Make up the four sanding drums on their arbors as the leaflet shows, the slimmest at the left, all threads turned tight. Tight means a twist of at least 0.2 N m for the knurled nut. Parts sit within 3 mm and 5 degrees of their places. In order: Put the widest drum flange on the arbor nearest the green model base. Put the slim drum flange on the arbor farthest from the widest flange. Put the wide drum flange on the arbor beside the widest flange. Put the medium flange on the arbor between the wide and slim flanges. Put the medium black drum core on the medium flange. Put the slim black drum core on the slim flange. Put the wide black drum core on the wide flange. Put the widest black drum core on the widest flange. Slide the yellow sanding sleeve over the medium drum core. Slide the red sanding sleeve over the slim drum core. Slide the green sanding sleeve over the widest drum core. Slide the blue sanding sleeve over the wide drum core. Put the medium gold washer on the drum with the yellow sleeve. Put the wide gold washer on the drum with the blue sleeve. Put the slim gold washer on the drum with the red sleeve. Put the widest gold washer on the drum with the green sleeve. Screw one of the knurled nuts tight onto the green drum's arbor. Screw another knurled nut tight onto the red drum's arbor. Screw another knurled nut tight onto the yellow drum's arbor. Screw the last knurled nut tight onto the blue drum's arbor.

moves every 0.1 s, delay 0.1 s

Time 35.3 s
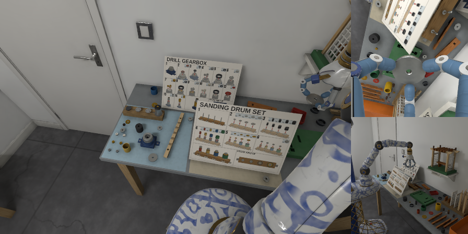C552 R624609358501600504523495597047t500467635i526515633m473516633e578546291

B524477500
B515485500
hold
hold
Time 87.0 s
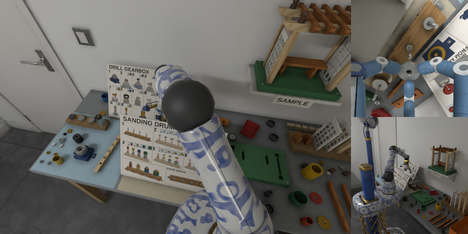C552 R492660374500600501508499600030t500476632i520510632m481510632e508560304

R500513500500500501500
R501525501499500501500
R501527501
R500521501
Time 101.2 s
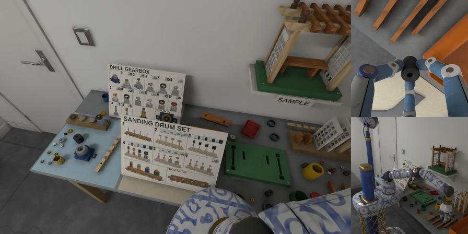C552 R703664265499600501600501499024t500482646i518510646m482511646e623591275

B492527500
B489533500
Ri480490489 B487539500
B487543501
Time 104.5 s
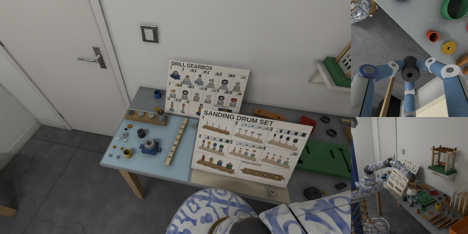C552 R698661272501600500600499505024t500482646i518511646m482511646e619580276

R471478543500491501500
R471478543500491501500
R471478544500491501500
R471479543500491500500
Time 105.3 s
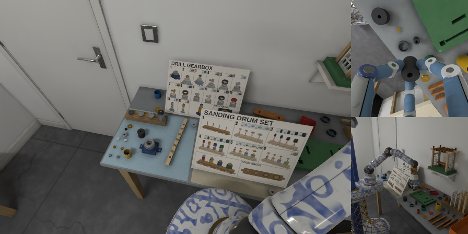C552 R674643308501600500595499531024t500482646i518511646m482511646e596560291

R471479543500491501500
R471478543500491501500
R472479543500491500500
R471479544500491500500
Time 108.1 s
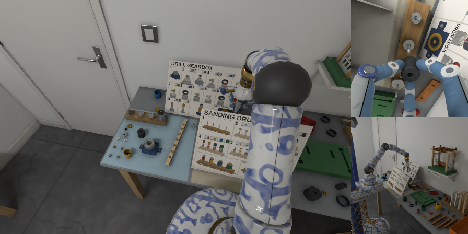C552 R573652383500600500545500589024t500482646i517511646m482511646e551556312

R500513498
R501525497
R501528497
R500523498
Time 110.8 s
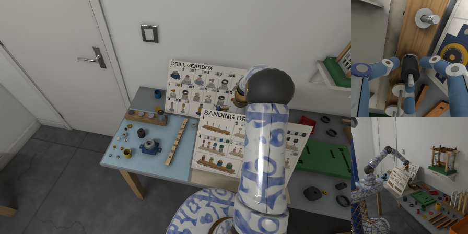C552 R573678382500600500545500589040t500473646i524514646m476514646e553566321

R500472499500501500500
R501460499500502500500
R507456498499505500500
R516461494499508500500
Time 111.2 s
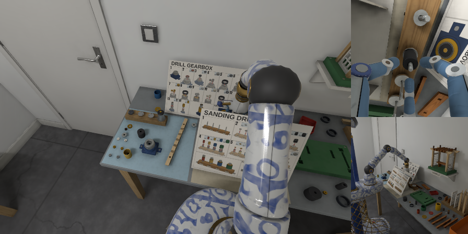C552 R574665382500600501547499588040t500472646i524514646m476514646e552559315

R530473490500512500500
R543483486500514500500
R551491483499516500500
R554496483499516500500
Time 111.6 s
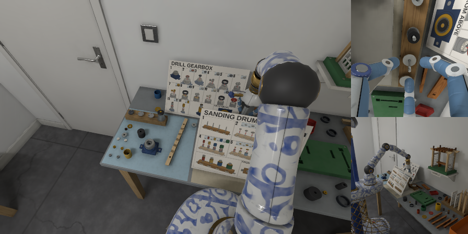C552 R588655378500600500562500579040t500472646i524514646m476514646e558556312

R555498482500516500500
R556499481500516500500
R554499482500515500500
R553499483500515499500
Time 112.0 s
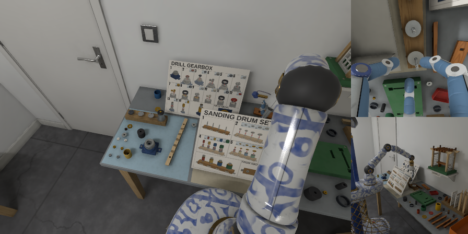C552 R611654370499600500579501562040t500472646i524514646m476514646e568559311

R553499482500516499500
R554499482500516500500
R554499481500515500500
R553498482500515499500
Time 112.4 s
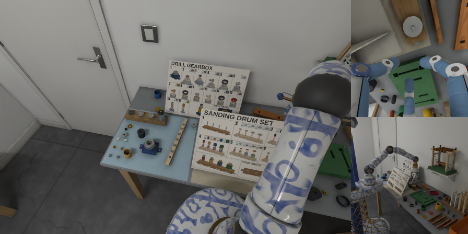C552 R634653363499600500591501542040t500472646i524514646m476514646e580565311

R547498478500515499500
R540499471501514499500e519508495
R534503464501514499500
R530509458500515500500
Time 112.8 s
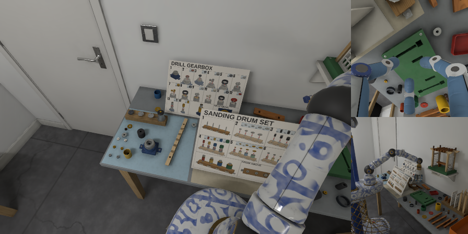C552 R653653353500600500598500522040t500472646i524514646m476514646e588569309

R530514455500516500500
R530516454500516500500
R529516454500515499500
R528517454500515499500
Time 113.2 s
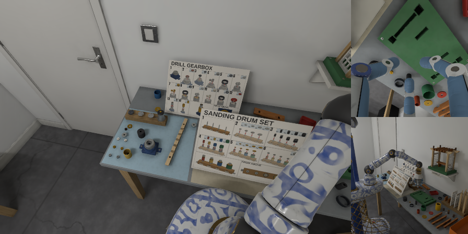C552 R666659334499600500600501499040t500472646i524514646m476514646e596570303

R529518454500516500500
R529518455500516500500
R525515461500513499500
R519512469499510499500
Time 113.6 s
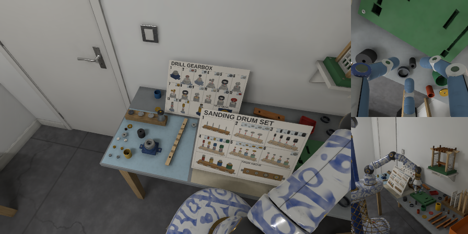C552 R678666315499600500597501477040t500472646i524514646m476514646e605575298

R512507481500507500500
R506503491500503500500
hold
hold
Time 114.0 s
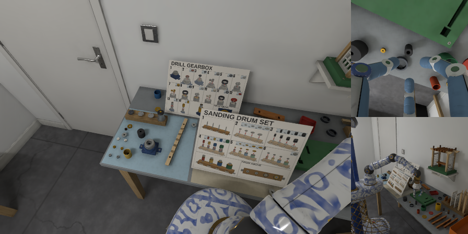C552 R682669308499600500595501469040t500472646i524514646m476514646e608577296

hold
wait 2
R499500500
hold
hold
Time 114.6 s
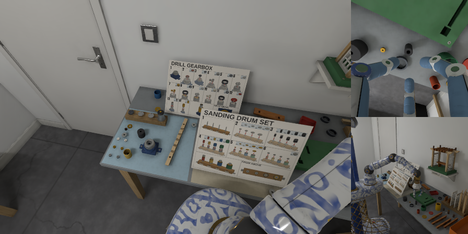C552 R682669308500600500595500469040t500472646i524514646m476514646e607577296

hold
R499510501i499499500m501500500
R498521501t500505499i493496498m506497498
R498532501t500501500i499499500m501499500
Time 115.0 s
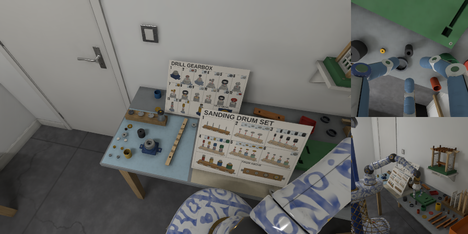C552 R682673309500600500595500469037t500473646i523513646m477513646e608579296

R499536500t500503499i496497499m504497499
R500533500t500508497i490494496m510494496
R500525500t500501500i499500500m501500500
R500516501t500497502i504502502m497502502
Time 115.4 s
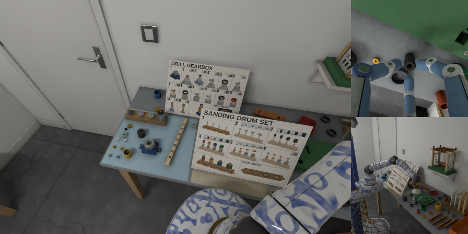C552 R681687309499600500595500469022t500480644i515509644m484509644e611585297

R499511500
R500505500
hold
hold
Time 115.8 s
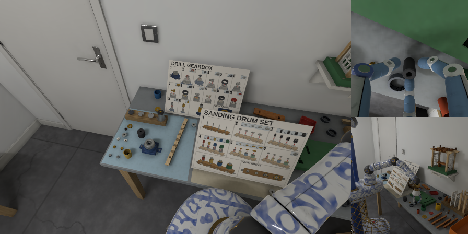C552 R681690309500600500595500469035t500474647i522512647m478512647e612587298

hold
Rt500506500i495497500m504498500
hold
Rt500506500i495497500m504497500
Rt500506500i495497500m504497500
Rt500506500i495497500m504497500
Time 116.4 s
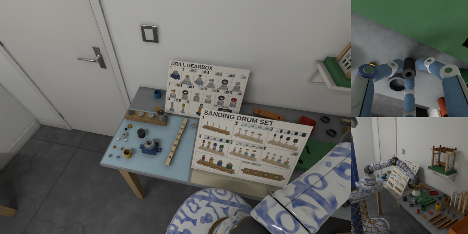C552 R681690309500600500595500469022t500482647i516509647m483510647e612587298

Rt500506500i495497500m505498500
Rt500503498i496498498m504498498
Rt500509495i488493493m512494494
Rt500514492i481489488m518489489
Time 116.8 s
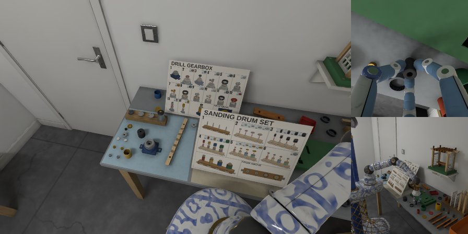C552 R681690309500600500595500469017t500485647i514508647m485509647e612587298

Rt500516491i479488486m520488487
R500495500t500515492
R500486500i480489487
R500473500
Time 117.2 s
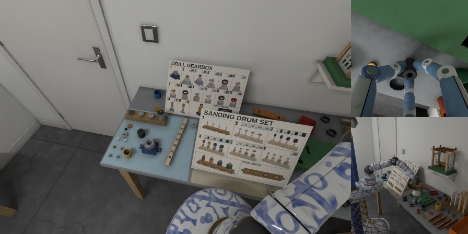C552 R681687309500600500595500469016t500485646i514507646m485508646e611585297

R499460500500499500500
R497452504500496500500
R493449511500491500500
R487453520499487500500
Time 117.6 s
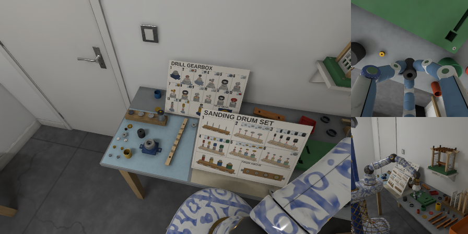C552 R680669311500600500597500475016t500485646i514507646m485508646e606575296

R481461530499485500500
R477470538500486501500
R474478542500486501500
R473483544500486500500
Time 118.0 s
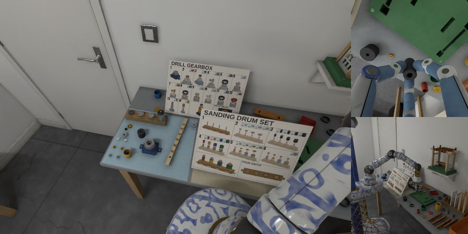C552 R671655325500600500600500496016t500485646i514507646m485508646e597568300

R471486546500486500500
R471488546500486501500
R471489545500486501500
R468490542500486500500
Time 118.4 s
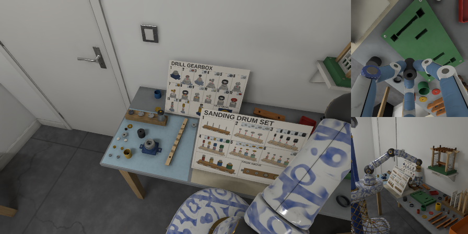C552 R658650344500600500599500517016t500485646i514507646m485508646e590567305

R463492540500486500500
R459495535500486501500e476495512
R455497531500486501500
R452500525500486500500
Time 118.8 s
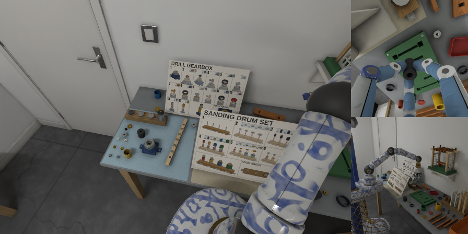C552 R641647359500600500593500537016t500485646i514507646m485508646e580564310

R449502520500486500500
R447503518500485501500
R448504517500486501500
R448504517500486500500
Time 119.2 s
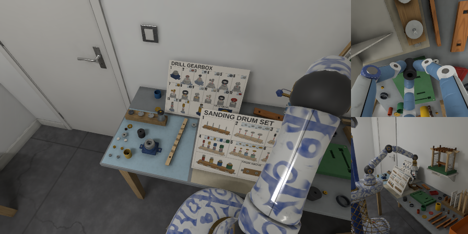C552 R620649367500600500583500555016t500485646i514507646m485508646e569558310

R449504516500486500500
R448504517500486501500
R448504517500486501500
R448504517500486500500
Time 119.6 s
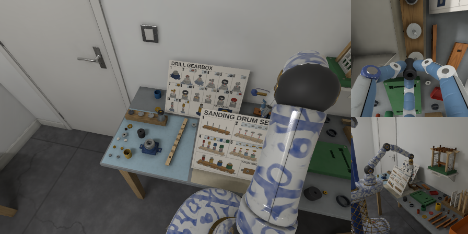C552 R598651374500600500570500571016t500485646i514507646m485508646e560555310

R447504517500486500500
R447505517500486501500
R449504517500486501500
R448504517500486500500
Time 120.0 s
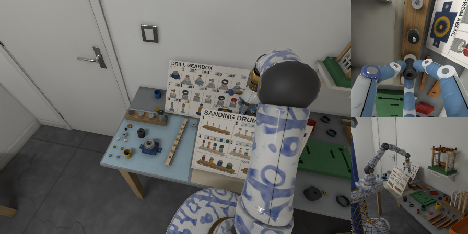C552 R576653381500600500554500584016t500485646i514507646m485508646e551555311

R448504516500486500500
R455504514500488501500
R466502511500491501500
R479502506500494500500
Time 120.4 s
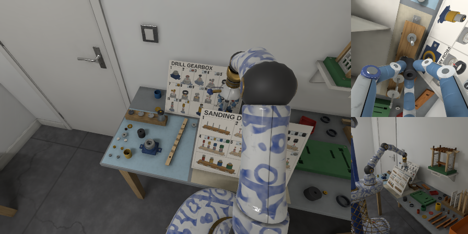C552 R557654387500600500538500592016t500485646i514507646m485508646e545558314

R491501502
hold
R501499500
Rt500514493i479490488m521490488
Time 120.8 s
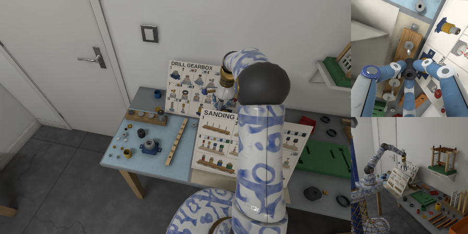C552 R554654387500600500536500593016t500485646i514507646m485508646e544558314

hold
R500501500
R499511499
R498520498
